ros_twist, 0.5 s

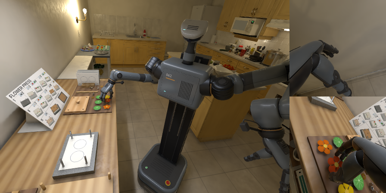R 213 -538 909, 1 -1 -100, 99 -11 2, 48, tips 17 16 123, 27 80 125, 6 80 124, -13 41 60. L 379 443 1116, -1 0 -100, -50 -87 1, 96, tips 17 13 122, 29 -106 123, 6 -107 125, -18 -107 121. Camera 839 223 1548, -72 -45 -53, -57 82 8

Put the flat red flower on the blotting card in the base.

right_twist: {linear: {x: 0.190, y: 0.062, z: 0.089}, angular: {x: 0.00, y: 0.00, z: 0.00}}
right_gripper: {position: 0.033}
right_thumb: {thumb_x: 0.000, thumb_y: 0.000, thumb_z: 0.000}
right_index: {index_x: 0.000, index_y: 0.000, index_z: 0.000}
right_middle: {middle_x: 0.000, middle_y: 0.000, middle_z: 0.000}
right_ring: {ring_x: 0.000, ring_y: 0.000, ring_z: 0.000}
left_twist: {linear: {x: 0.000, y: 0.000, z: 0.000}, angular: {x: 0.00, y: 0.00, z: 0.00}}
left_gripper: {position: 0.096}
left_thumb: {thumb_x: 0.000, thumb_y: 0.000, thumb_z: 0.000}
left_index: {index_x: 0.000, index_y: 0.000, index_z: 0.000}
left_middle: {middle_x: 0.000, middle_y: 0.000, middle_z: 0.000}
left_ring: {ring_x: 0.000, ring_y: 0.000, ring_z: 0.000}
